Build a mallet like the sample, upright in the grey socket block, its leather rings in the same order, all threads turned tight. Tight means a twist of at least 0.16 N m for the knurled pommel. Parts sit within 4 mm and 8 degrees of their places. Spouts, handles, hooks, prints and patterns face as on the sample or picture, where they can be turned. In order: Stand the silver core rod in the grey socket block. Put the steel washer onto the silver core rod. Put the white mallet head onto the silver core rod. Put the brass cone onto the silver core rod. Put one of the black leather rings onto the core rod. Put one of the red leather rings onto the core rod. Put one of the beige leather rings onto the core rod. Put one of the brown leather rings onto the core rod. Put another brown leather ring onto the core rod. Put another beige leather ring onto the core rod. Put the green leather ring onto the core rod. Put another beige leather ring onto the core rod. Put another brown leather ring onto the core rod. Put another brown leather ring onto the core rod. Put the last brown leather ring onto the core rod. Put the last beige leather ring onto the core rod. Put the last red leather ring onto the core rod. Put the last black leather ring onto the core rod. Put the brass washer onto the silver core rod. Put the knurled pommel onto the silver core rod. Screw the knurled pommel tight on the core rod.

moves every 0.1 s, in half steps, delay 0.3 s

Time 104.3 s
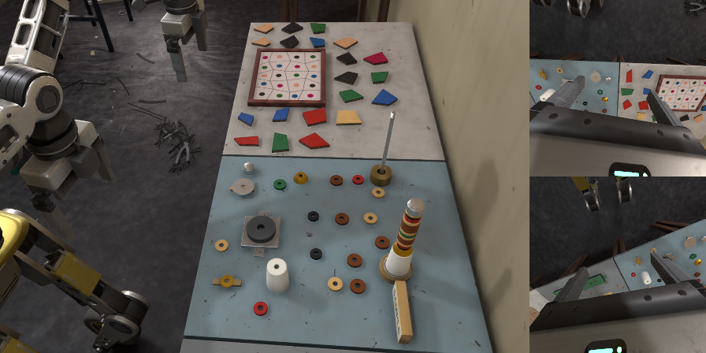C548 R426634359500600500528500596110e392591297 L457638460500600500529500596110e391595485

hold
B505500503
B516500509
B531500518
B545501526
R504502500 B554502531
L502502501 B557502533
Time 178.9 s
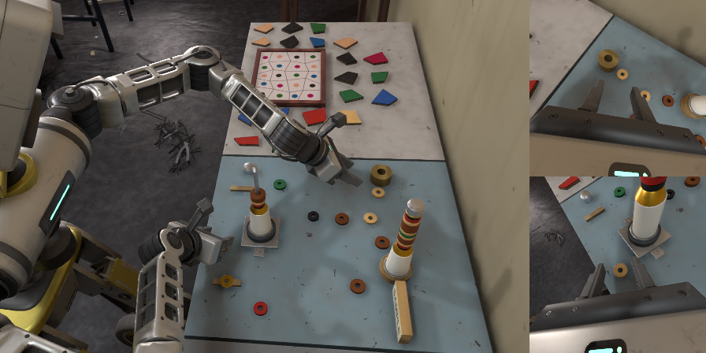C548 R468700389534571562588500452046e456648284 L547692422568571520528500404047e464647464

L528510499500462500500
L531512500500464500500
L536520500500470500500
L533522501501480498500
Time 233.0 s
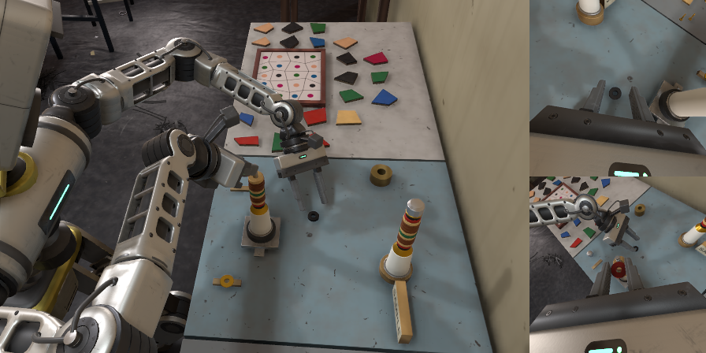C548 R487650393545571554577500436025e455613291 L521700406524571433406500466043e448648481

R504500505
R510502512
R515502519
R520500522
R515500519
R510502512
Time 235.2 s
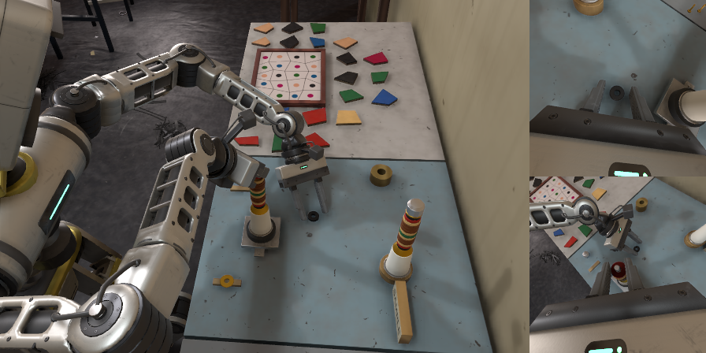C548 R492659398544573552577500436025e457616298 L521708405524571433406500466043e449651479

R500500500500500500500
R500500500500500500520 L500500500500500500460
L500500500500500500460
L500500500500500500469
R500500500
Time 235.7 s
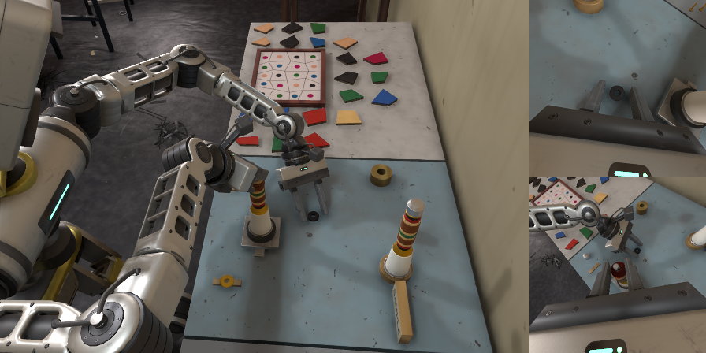C548 R492659398545571554577500436025e457617297 L521708405524571433406500466043e449651479

L500498500
R496498495 L497486501
R490498488 L494468504
R480500474 L481444511
R471510460500502500500 L467424517
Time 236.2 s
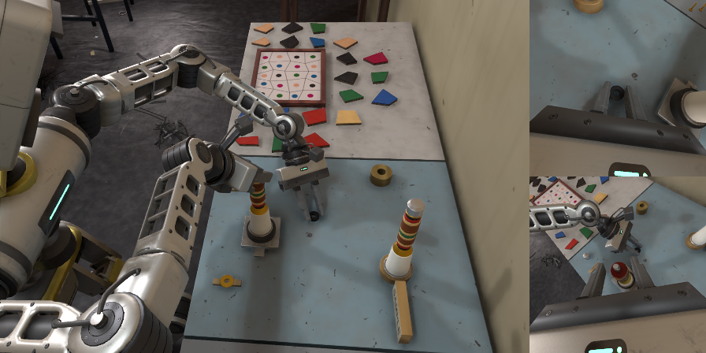C548 R492659398545571554577500436045e458617297 L521708405524571433406500466025e449651479

R469538455497506501500 L452412518
R475568456495510504500 L446410517
R476580454494516508500e500526478 L443414515
R476580451492518507500e500524482 L441414510
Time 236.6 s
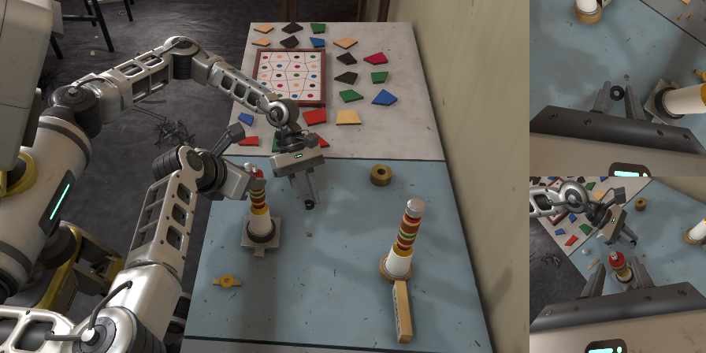C548 R488660393546571554576500435045e456617291 L517697407524571434406501466025e445647483

R471576447491520509500e499526484 L439412505
R469574446493522510500e499530484 L440412498
R468570445493520510500e498530483 L443412489
R468568448493518510500e498532483 L446416479
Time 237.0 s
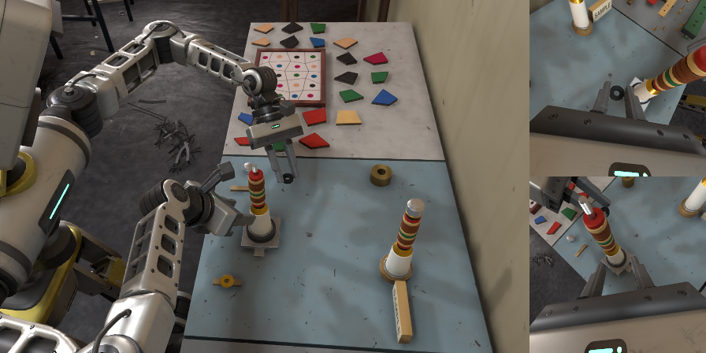C548 R482676382548575546569500428045e456622286 L505678410525571434406501466025e434640490

R473558457494514508500e497530487 L457428469
R479546467495510504500e497528485 L471442465
R488534480e497522487 L485464468
R496522491e499512497 L495484475
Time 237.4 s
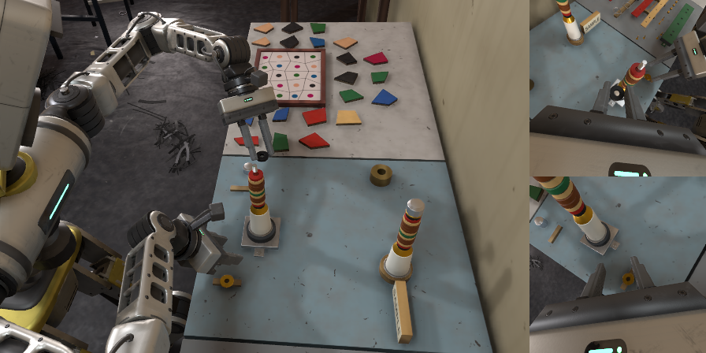C548 R476691371548580535558500418045e455629282 L493659408524571434406501466025e428636493

R499510497 L500496487
hold
hold
hold
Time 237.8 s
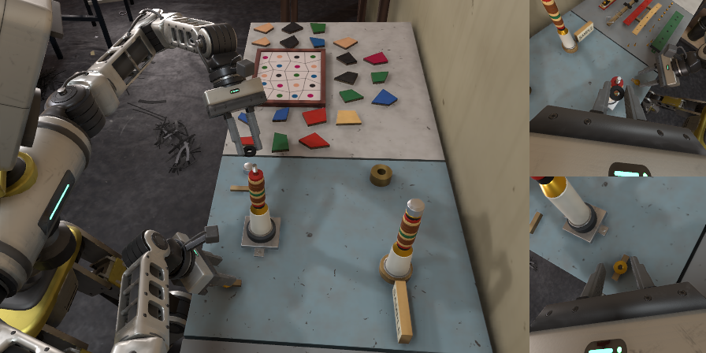C548 R473699366548582531554500416045e455634280 L488650401524571434406500466025e432634491

L504500493
L506500485
L509502478
L509502473
L507502477
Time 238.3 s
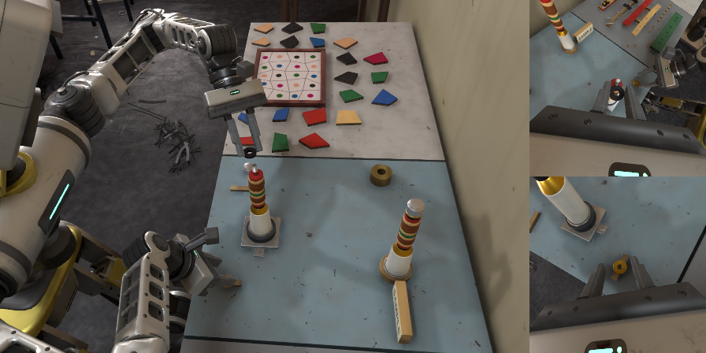C548 R472699366548582531554500416045e455634280 L489650400524571434406500466025e433634491

L506502485
L503506495
L500510500
L500508500
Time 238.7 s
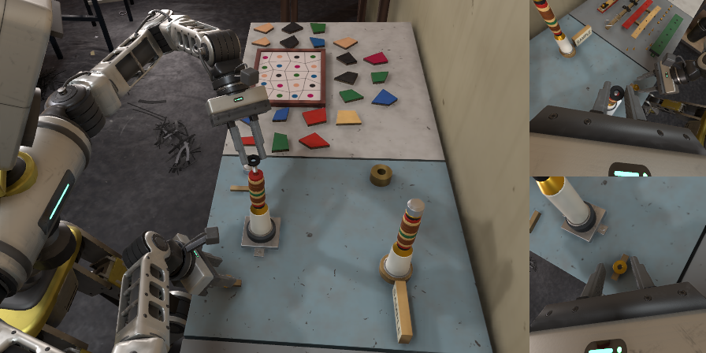C548 R473699366548582531554500416045e455634280 L491651395524571434406500466025e438633488

L500504500
hold
hold
R502510501 L501506498508500502500
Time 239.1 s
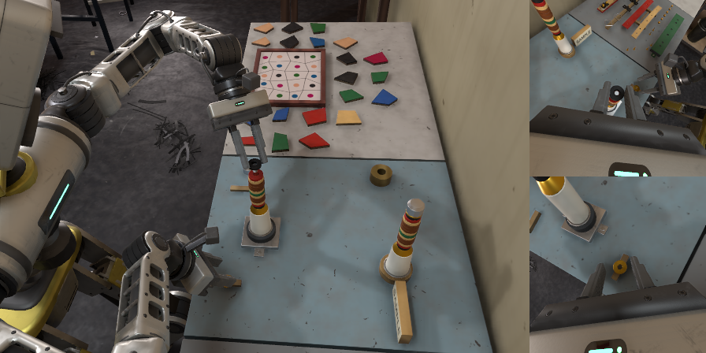C548 R472699366548582531554500416045e455634280 L491652394524571434406500466025e438634488

R504520502 L502514496515500506500
R505530503 L503518495515500506500
R505534503 L501518498e507492495
R504528502 L499516502493500496500
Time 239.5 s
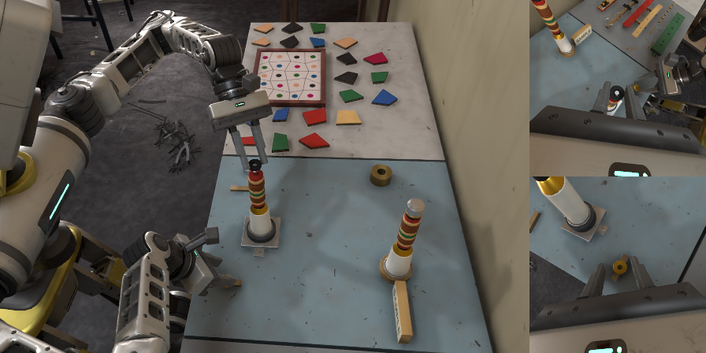C548 R473700366548582531554500416045e455635280 L491653394524572435406501466025e439634487

R501518503 L497512505481500493500
R499510502 L497508505485500494500
hold
R501500498
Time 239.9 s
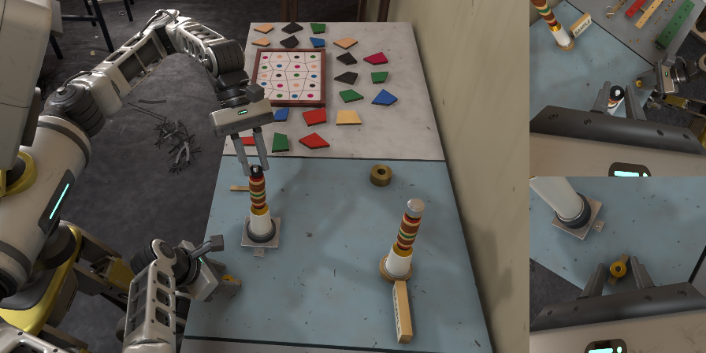C548 R474706366548582531554500416045e455639281 L491657394523575438406501466025e441633487

hold
R502500501500500500460 L500500500500500500520
R500500500500500500460
R500500500500500500471
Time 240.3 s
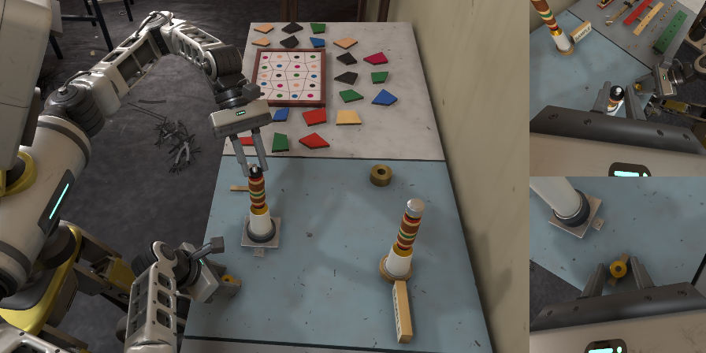C548 R474708366548582531554500416045e455640281 L491658394524571434406501466025e437635489

hold
R500498500 L499500502
R499490502 L498498508
R503478504 L494498520
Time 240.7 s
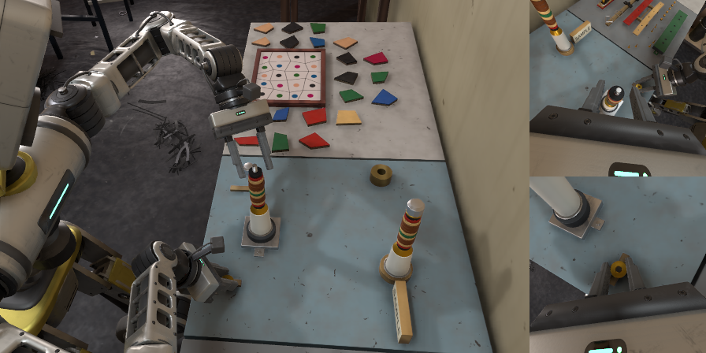C548 R474708366548582531554500416028e455640281 L491658394525571433406501466045e437635489

R508460511500498500500e503466508 L488508545
R514444521500496500500 L486524567504500502500
R519432532500492500500 L489544573515500506500
R523428539500488500500 L493558566528500512500
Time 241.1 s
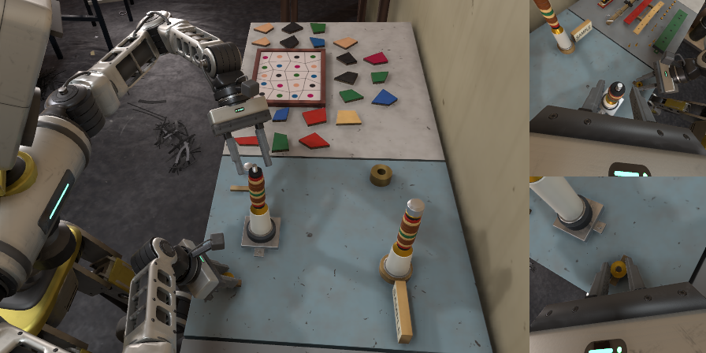C548 R475703367548582531555500416028e456637282 L489658399524571434406501466045e432635491

R525426540500486500500 L495562563534500513500
R525426540500486500500e499450520 L495560563536500514500
R522424541500484500500e498452521 L492558563537500512500
R518424539500484500500e497460519 L492556563537500512500
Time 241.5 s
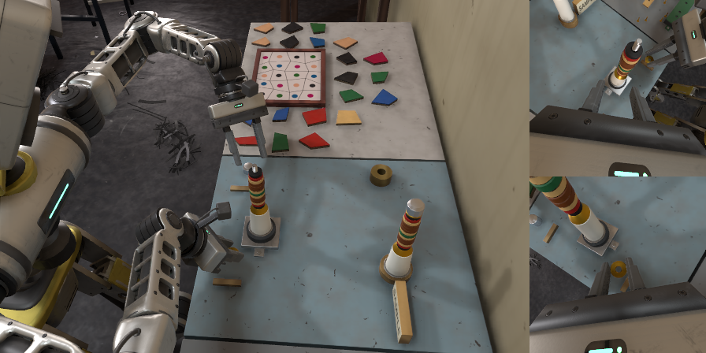C548 R478690374546582534560500420028e456629285 L488668412520580444406500466045e426636493

R517422538503484499500e497466519 L489554564537500512500
R516422535501486498500 L489554564536500514500
R513422531500486500500 L489554564536500514500
R510426528500486500500 L489554564537500512500
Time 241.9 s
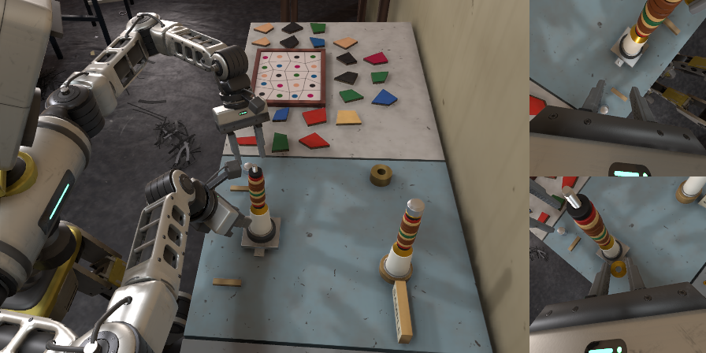C548 R483673383542582539569500427028e456619289 L486680426512594467406501466045e427637493

R510440523500490500500 L489552560531500509500
R509454522 L489548553520500508500
R511474519 L492538537512500504500
R509488514 L497526519
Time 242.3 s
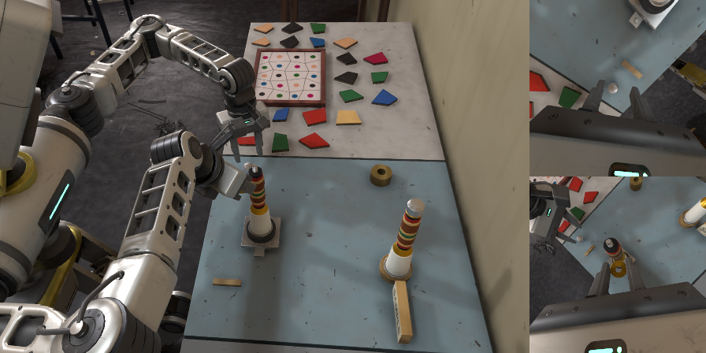C548 R486657389537582543576500435028e455613293 L484692440503600493406500467045e428638493

R506496505 L499514506
hold
hold
hold
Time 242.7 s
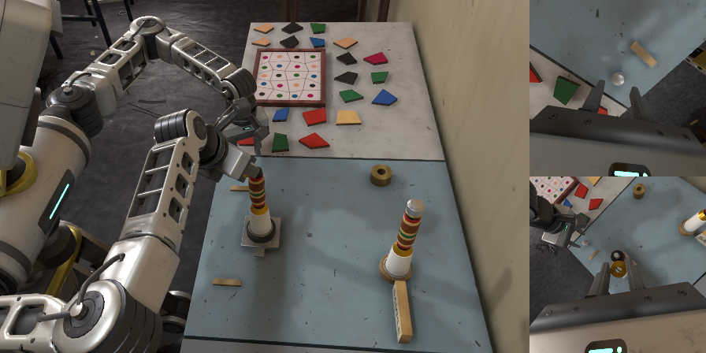C548 R487652393537582544577500436028e456611297 L482699447500600501406500467045e427639493

hold
hold
L501498498
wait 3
R504500505
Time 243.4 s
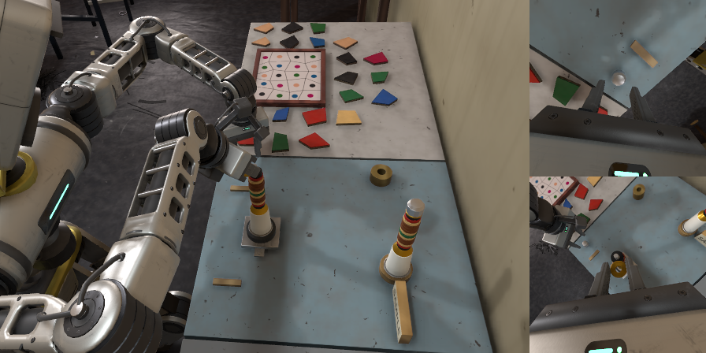C548 R488652393537582544576500436028e456611298 L482699447500600500406500467045e427640493

R510500512
R515502519
R518502523
R513502518
R510500512
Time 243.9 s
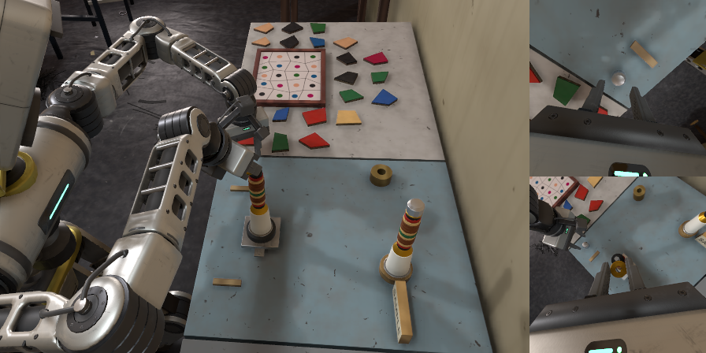C548 R489652394537582544576500436028e456611299 L482699447500600500406500467045e427639493

R504506505
R502510501
R500508500
hold
